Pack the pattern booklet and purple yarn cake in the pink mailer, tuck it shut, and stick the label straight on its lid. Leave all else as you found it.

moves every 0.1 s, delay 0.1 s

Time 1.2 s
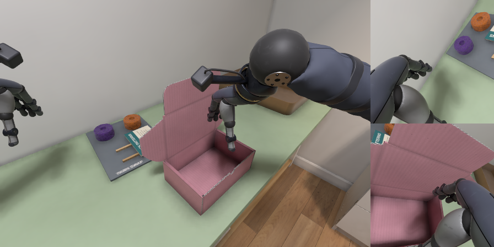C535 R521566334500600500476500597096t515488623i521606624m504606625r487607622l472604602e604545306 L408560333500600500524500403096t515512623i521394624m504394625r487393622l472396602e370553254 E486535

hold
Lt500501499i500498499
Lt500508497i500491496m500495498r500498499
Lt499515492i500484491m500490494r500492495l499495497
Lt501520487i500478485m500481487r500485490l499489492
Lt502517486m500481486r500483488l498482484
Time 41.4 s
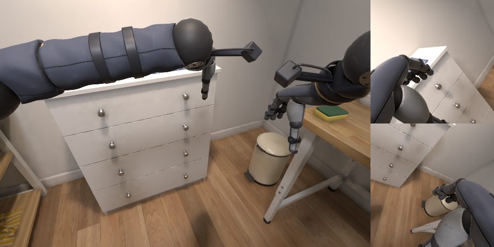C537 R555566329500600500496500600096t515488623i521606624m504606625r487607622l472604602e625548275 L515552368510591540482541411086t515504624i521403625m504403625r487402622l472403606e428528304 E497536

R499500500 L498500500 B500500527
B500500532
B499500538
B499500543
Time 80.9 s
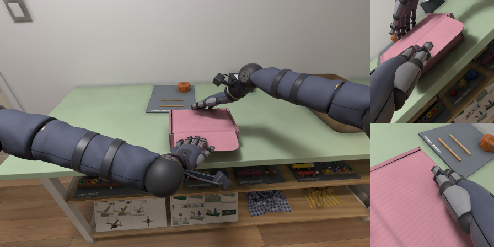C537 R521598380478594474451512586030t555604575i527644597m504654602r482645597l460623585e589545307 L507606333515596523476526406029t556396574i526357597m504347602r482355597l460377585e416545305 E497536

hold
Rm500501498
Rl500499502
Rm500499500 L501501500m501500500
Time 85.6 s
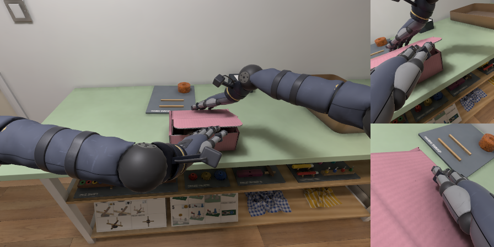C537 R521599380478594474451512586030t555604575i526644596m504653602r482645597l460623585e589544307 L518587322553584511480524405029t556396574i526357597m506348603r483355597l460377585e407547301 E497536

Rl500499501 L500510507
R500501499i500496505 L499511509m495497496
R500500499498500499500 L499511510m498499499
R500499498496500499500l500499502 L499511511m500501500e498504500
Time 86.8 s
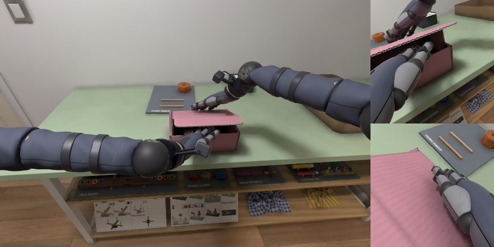C537 R521598379478593470451516586029t555604575i527643598m504653602r482645597l460623585e588544307 L517599337553584510480524405029t556396574i526357597m504347602r483355597l460377585e406555302 E497536

Rl499500499 L500501505
Ri498497503l500499500
Rl500499501
hold
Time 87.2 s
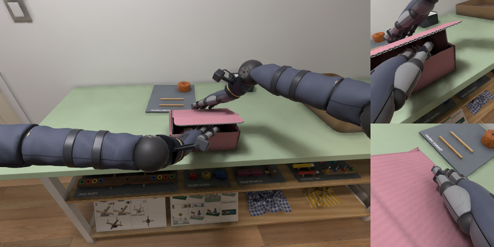C537 R521597379478593470451516586029t555604575i527643597m504653602r482645597l460623584e588543307 L516599340553584510481524405029t556396574i526357597m504347602r483355597l460377585e406553302 E497536

R500501499
Rl500499501 L501500498
L501500493
L501500485
L501501477
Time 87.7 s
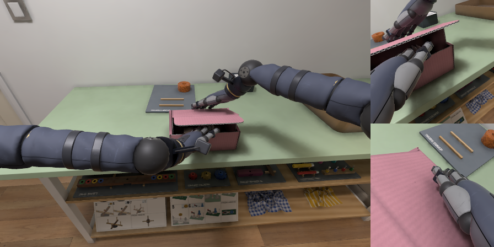C537 R521597379478593470451517586030t555604575i527643597m504653602r482645597l460623585e588543307 L517599338553584510481524405029t556396574i526357597m504347602r483355597l460377585e406554302 E497536

Rl500500501 L502500472e503499501
Re498500501 L503498470499499502500e507495504
L505494470498497506500e515489507
Rl500500499 L506490471496494510500e526480510
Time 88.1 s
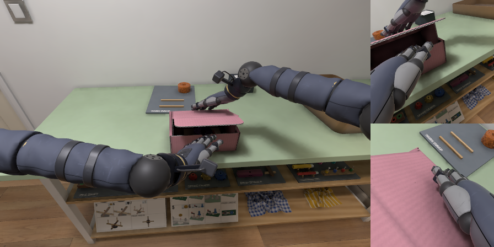C537 R521597379478593470451516586030t555604575i526643597m504653602r482645597l460623585e588543307 L518599325551585511482523404029t556396574i526357597m504347602r483355597l460377585e407554302 E497536

Rl500499500 L507484476496492513500e536467510
Rl500499500 L507482480495491516500
Rl500499501 L506480489495490517500
Rl500499502 L505481497495490517500
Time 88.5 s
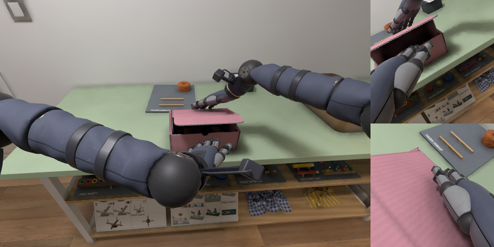C537 R521596379478593470451516586029t555604575i526643597m504653602r482645597l460623585e588543307 L519592315532594510490514401029t556396574i526357597m505347602r483355597l460377585e422542306 E497536

Ri499497504 L505481501494490517500
L505482503494490516500
Ri499498503l500500501 L504485504496492513500
L503490503498495509500
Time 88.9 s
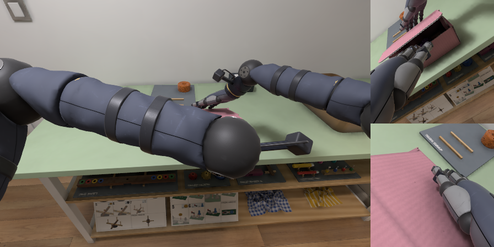C537 R521596379478593470451516586029t555604575i526643597m504653602r482645597l460623585e588543307 L520585316509599506502506400029t556396574i526357597m505347602r483355597l460377585e438530305 E497536

Ri499498502l500500499 L501495502498497505500
Ri499497503 L500498501499499502500
hold
Ri499498503l500499501
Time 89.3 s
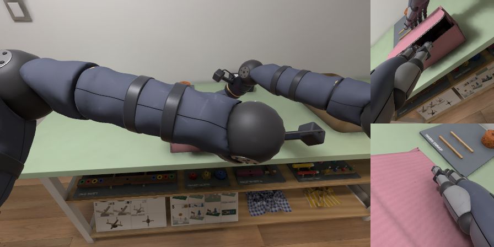C537 R521597379478593470451516586030t555604575i527643597m504653602r482645597l460623584e588543307 L521582316500600503507503400029t556396574i526357597m505347602r483355597l460377585e443527304 E497536

Rl500500501
Ri500498502l500499501 Lt503502501i500502502
Ri499495505l500500501 Lt518519511i498510510m500506506r500502503
Ri499498502 Lt521548530i497519518m500521516r501511511l502503504
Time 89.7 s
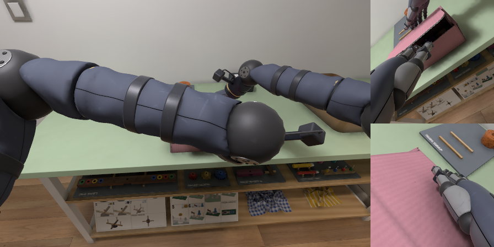C537 R521596379478593470451516586029t555604575i527643598m504653602r482645597l460623585e588543307 L521582316500600504507504400030t558397575i526358598m505347602r483355597l460377585e443527305 E497536

Lt500576543i496528521m499528518r503523518l506508510
Ri500500499l500500499 Lt457590540i496527517m499533514r504525517l510516515
Ri500500499l500501498 Lt445572522i498517510m500527509r503525513l510515513
Ri500500499l500500499 Lt457542505i499510504m500518504r502517507l506510507
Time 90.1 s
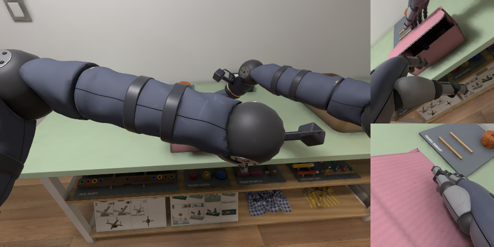C537 R521596379477593470451516586029t555604575i527642599m504653602r482645597l460623586e588543307 L521582316500600504507504400083t551482624i522388621m504381622r486379616l468388597e443527305 E497536

Ri499500498 Lt481520497m500508502l502504503
Ri499500498 Lt491508498
Ri499500498 L501498503498500500500t493503499
R500502499497499499500i500500497 L502495509495500500500r500501500
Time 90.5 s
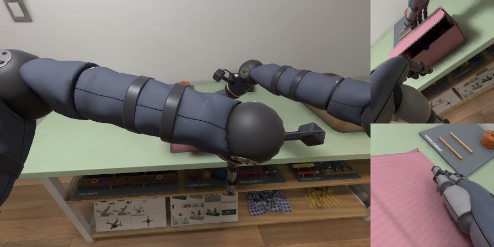C537 R521596379478593470451516586029t555604575i527642599m504653602r482645597l460622586e588543307 L521582316500600503507503400096t519512623i521398626m504393625r487392621l471395602e443527305 E497536

R500502498i500501496l500501498 L503492516491500499500t498500500e497500500
R500501498i500501496l500501498 L504489522487500499500
R500500498498499500500i499500497l499501497 L504488523487500499500
Ri500499502l499501497 L504491521489500499500
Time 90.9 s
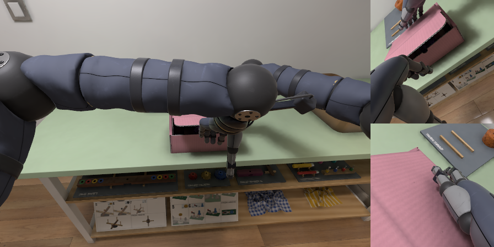C537 R521596379479592468451518585030t555604575i527644594m504653602r482645597l461623586e588543307 L522578323501599488507487401096t515512623i521399626m504393625r487393621l472395602e442528305 E497536

R499500499498499500500i500500502l499501497 L502494517493500499500
R499500499i500500503l499501496 L500497513
Rl499502495 L499500511
Ri500499502l499503494 L499501509
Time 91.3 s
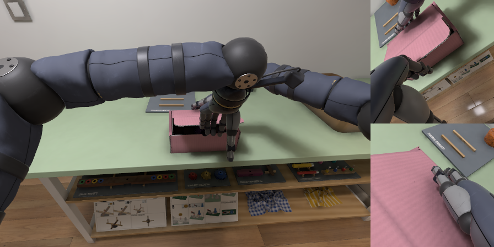C537 R521596378479592467450519584030t555604575i526645595m504653602r482645597l460624584e587544307 L523576330502598479507479403096t515512623i521399626m504394625r487393621l472395602e443530305 E497536

Rl500499501 L499502508
Rl501497505 L499503508
L499505508501500500500m500495499
Ri501497503l501498503 L499507508502500500500m500492499
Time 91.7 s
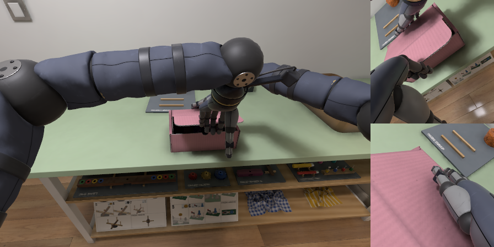C537 R521596379478592467450519585031t555604575i526645595m504654601r482645597l460625582e587544308 L523576333502598479507479402096t515512623i521399626m504400626r487394622l472395602e444530306 E497536

Ri501497504m501499502r500499501l501497504 L499508508502500500500m500490498r500499500
Ri501496504m501499502r500500501l500499502 L499508507503500500500m500490498
Ri500496505 L499508506504500500500
Ri500497504m500499501l501498503 L499509507504500500500m500492498
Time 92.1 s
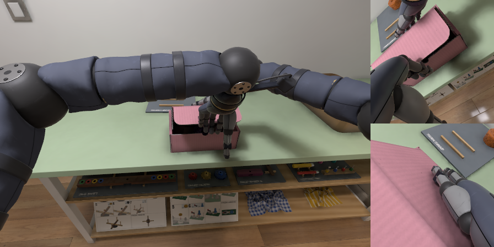C537 R521596379478592467450518585031t555604575i527645595m504654601r482646597l460624583e587544308 L523580336501599484507484402096t515512623i521399626m504395626r487393621l472395602e443532306 E497536

Ri500496505m501500500r500499500l501498503 L499509507504500501500
Ri500497504 L499507506504500501500m501494498
Rt499501499i500496504m500499501r500499501l500499502 L500505503
Rr500499500l500498502
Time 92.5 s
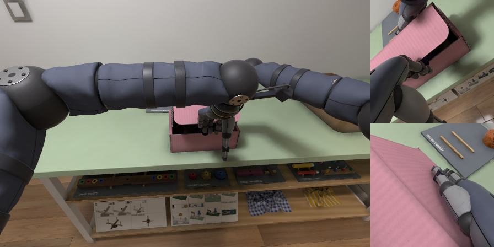C537 R521596379478592468450518585031t555604575i527645596m505654601r482646597l460624585e587543307 L522583338500599489507489401096t515512623i521399626m504393625r487393621l472395602e443533307 E497536

Rt501500500r501498501l501498502 Lm500495498
Rt501500500i500496504r500500499l501498502 Lm500496498
R500504497m500500499r501499500
Rr500500498
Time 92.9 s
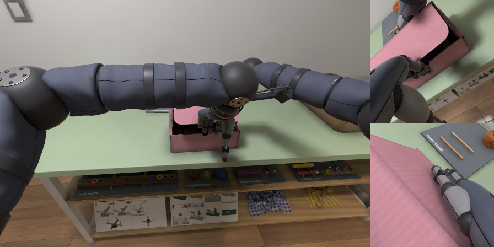C537 R521595379478592468450517585029t556604574i527643597m505653603r482644599l461622587e587543307 L522583338500599490507490401096t515512623i521399626m504393625r487393621l472395602e443533307 E497536

Ri500497503r500501498 Lm500496499
Rt501500500m500501500r500501497l500500499 L500502503501500500500
Rr500502496l500500499 L500504504502499500500
Rr500503495l500500499 L500506505503499500500m500497500
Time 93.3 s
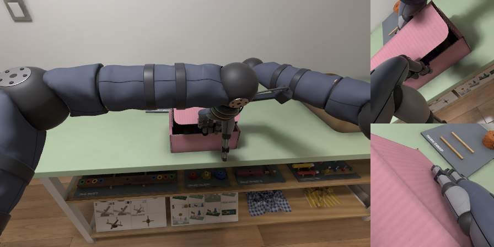C537 R521595379478592468450517585029t556604574i527643597m505654601r483644599l461622587e587543307 L522584339500600491507491401096t515512623i521399626m504393625r487393621l472395602e444533307 E497536

Rt498500500r500503493l500500498 L500508507504499500500
Rt499500500r499504493l499501497 L500509507505499500500
Rm500500499l499501496 L500510508506500500500m501496499
Rt499500500i499496505r500499502l499500498 L500510508507500500500e501500500
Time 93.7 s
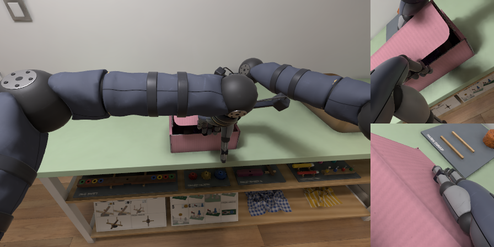C537 R521596379478592468450518585029t554604574i527643596m505654602r482647594l460623585e587543307 L523587341500600496509496400096t515512623i521399626m504394626r487393621l472395602e444534307 E497536

Rt501500501m500500499l500499500 L499510509507500501500
Rl500499502 L499509509508500501500
Rr500498503 L499509509508500500500m501494498
Rm500500501 L499509509507500500500
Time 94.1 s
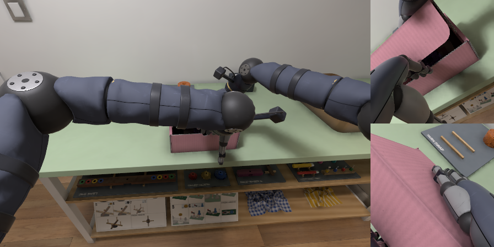C537 R521596379478592467450518585029t555604574i527644596m505653601r482646596l460622583e587544308 L522591344499600507509507401096t515512623i521399626m504395626r487393621l472395602e445535307 E497536

Rt501500500l501500502 L500508509507500501500m500493498
Rl501499502 L500507509508500501500
Rl501499502 L499507509508500500500m500493498
Rt501499501i499496504l501500501 L499506508506500500500m500492498
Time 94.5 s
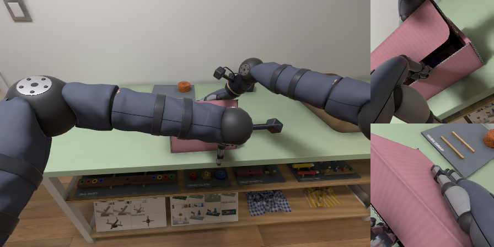C537 R521595379478592468450518585030t556604574i527643597m505654602r482645598l460623585e587543307 L522595349498598519509519402096t515512623i521399626m504395626r487393621l472395602e446537308 E497536

L499504506504500500500
L499502504503500500500i500495498
Rl500498502 Li500494498
Li500493498
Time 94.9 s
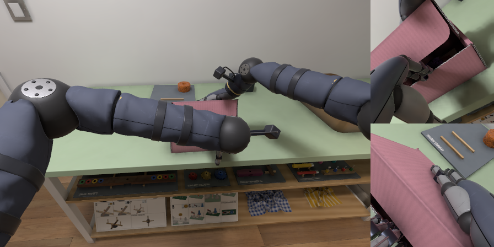C537 R521595379478592467450518585030t557603575i526643597m505653602r482645598l461623585e587543308 L522597350498597524509524403096t515512623i521398626m504394625r487393621l472395602e446538308 E497536

Li501493498
Rt499500500l499500500 Li500497499
Ri500497504 L500499501i500501501
Rt499500500 L500499501500500500500
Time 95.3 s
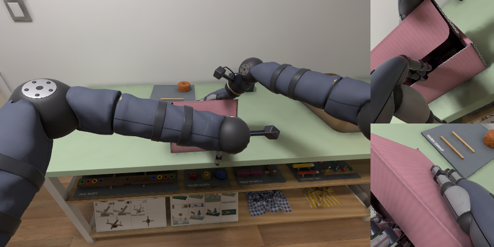C537 R521595379478592467450518585030t556604575i527643597m505653602r482645598l460623585e587543307 L522597351498597524509524403096t515512623i521392623m504392625r487393621l472395602e446538308 E497536

R500507498502499499500l500500499 L500497501498500500500m500496499
R500510498506499499500t499500500l500501499 L500495500495501499500
R500514497511499500500i499498503l501500500 L500494500495501499500
R500517498515499500500t501500500i499497503 L500495500496500500500
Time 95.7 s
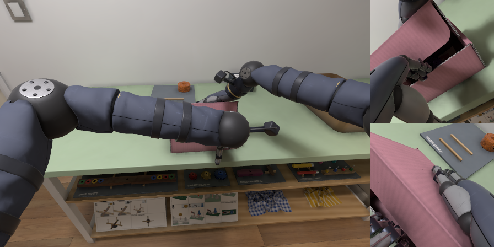C537 R521597379478594474450512586029t555604574i527643597m505653602r482645598l460624584e589544307 L522596350499598519508519402096t515512623i521394624m504393625r487393621l472395602e445538308 E497536

R499517499516499500500l500499501 L500498499499500500500
R499517500516499500500i499495505 L500500497503500500500m500497499e502495499
R500515500513499500500t499500500i499497503 L499501497504500500500
R500513499510499500500i499497503 L500501497504500500500m500497499
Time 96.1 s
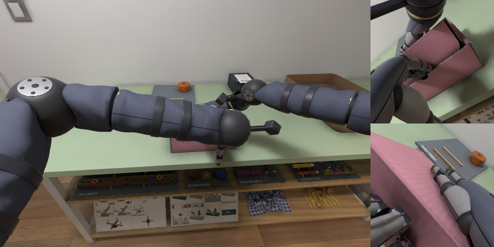C537 R521602380476597496449491586030t556604574i527643597m505653602r482645598l460623585e597545303 L522596349498598519508519402096t515512623i521394624m504393625r487393621l472395602e445537308 E497536

L500501499
Rt499500501
R499505499500500499500i500496504
hold
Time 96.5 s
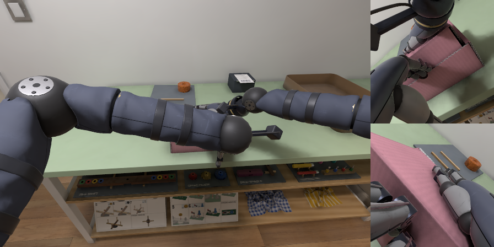C537 R521604381475597504449483584029t554604574i526644596m505653602r482645598l460623585e599545302 L522596348498598522508522403096t515512623i521394624m504395626r487393621l472395602e446537308 E497536

Rt501500500
Rt502499500i501496504 L499500501
Ri501496505 L498500496m500494498
L496500490
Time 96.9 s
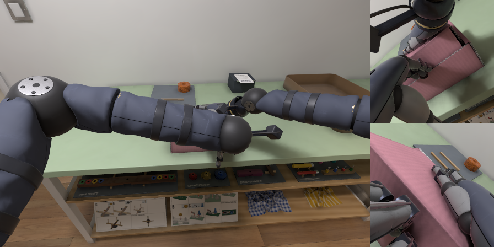C537 R520605381475597505449482584029t555604574i526643596m505653602r482645598l460623585e599545302 L522596348498598522508522403096t515512623i521394624m504393625r487393621l472395602e446537308 E497536

L492501481m500498500
Rt500500501 L488502473m500503501
R500505499501499499500e498496500 L482501470500502500500m500504501e484493498
R500507500503500499500e499496500 L476498471501505500500m500504501e474491496
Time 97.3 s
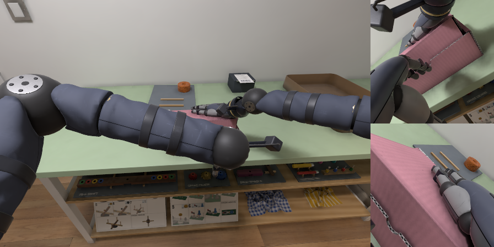C537 R521605381475597506449482584030t556604575i527644597m505653602r482645598l460623585e599545301 L518597338499597522507522403096t515512623i521394624m504391625r487393621l472395602e442536308 E497536

R499509501506500499500 L466495474501508499500e459491493
R499511502509500499500t501500500 L458492478500510497500e444493488
R499512502511500499500 L454490482500512497500e434495482
R498513502511500500500t501499500 L456489484500513497500e433497475
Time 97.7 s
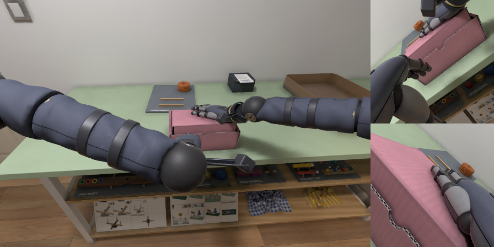C537 R520607382475595518450471581030t557603575i527644597m505653602r482645598l460623585e599544301 L502593328505597524496524403096t515512623i521394624m504394625r487393621l472395602e425532305 E497536

R498514503512500501500t499500500 L463489488500513497500
R499514503512500500500 L472490492500512497500
R500513504510500500500 L482493496500508498500
R500510503508500500500t497501500 L490497499500504499500
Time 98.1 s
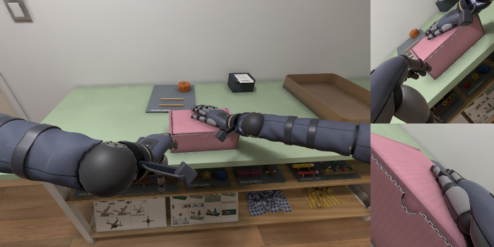C537 R520611384473589535451455575030t556603574i526644597m505653602r482645598l460623585e604557299 L488589323514596523479526406096t515512623i521394624m504394625r487393621l472395602e398533293 E497536

R500503502504500499500t500501500
R500494501t501500500
R500483500498500499500t501500500i501496504
R500474500496500499500t501500500e498464503 Le501499500
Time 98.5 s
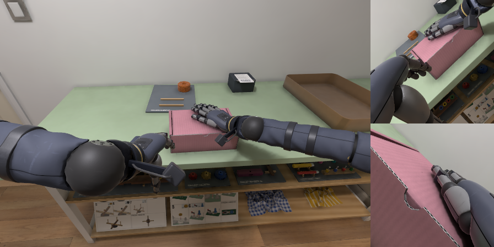C537 R520610385473588540451452573028t556604574i527641600m505653602r482645598l460623585e605563298 L486589322515596523477526406096t515512623i521394624m504394625r487393621l472395602e393533289 E497536

R499474499t499500500i500502497
R500481499498500500500i500504496
R501492500i499504496
R500497501
